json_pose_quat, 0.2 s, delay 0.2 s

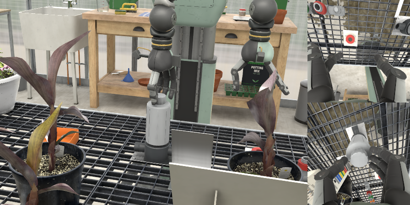R 553 -4 959, 0 0 -100, -98 21 0, 52, tips 0 -36 145, 23 34 146, 0 34 147, -23 34 147. L 478 268 991, 0 0 -100, 0 -100 0, 76, tips 0 48 145, 23 -95 135, 0 -46 147, -23 -95 135. Base. Camera 1621 217 1337, -92 -20 -34, -23 97 4
{"right": {"position": [0.553, -0.004, 0.959], "rotation": [0.001, 0.630, -0.777, -0.001], "gripper": 0.052, "thumb": [0.000, -0.036, 0.145], "index": [0.023, 0.034, 0.146], "middle": [0.000, 0.034, 0.147], "ring": [-0.023, 0.034, 0.147]}, "left": {"position": [0.478, 0.268, 0.991], "rotation": [0.000, 1.000, 0.000, -0.001], "gripper": 0.076, "thumb": [0.000, 0.048, 0.145], "index": [0.023, -0.095, 0.135], "middle": [0.000, -0.046, 0.147], "ring": [-0.023, -0.095, 0.135]}, "base": [0.000, 0.000, 0.000]}

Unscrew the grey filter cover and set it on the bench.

{"right": {"position": [0.553, -0.003, 0.958], "rotation": [0.001, 0.207, -0.978, -0.001], "thumb": [0.000, -0.035, 0.145], "middle": [0.000, 0.035, 0.146], "ring": [-0.023, 0.033, 0.147]}, "left": {"gripper": 0.075, "thumb": [0.000, 0.047, 0.146], "index": [0.023, -0.099, 0.132], "ring": [-0.023, -0.099, 0.132]}}
